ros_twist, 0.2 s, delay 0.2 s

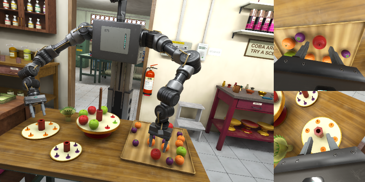R 501 -297 90, 32 55 -77, 86 -50 0, 46. L 485 433 76, -1 0 -100, -20 -98 0, 66. Base. Camera 1208 440 578, -94 -20 -29, -25 96 13

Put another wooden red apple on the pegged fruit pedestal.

right_twist: {linear: {x: 0.000, y: 0.000, z: 0.000}, angular: {x: 0.00, y: 0.00, z: 0.00}}
right_gripper: {position: 0.046}
left_twist: {linear: {x: 0.001, y: 0.000, z: -0.066}, angular: {x: 0.00, y: 0.00, z: 0.00}}
left_gripper: {position: 0.066}
cmd_vel: {linear: {x: 0.000, y: 0.000}, angular: {z: 0.00}}
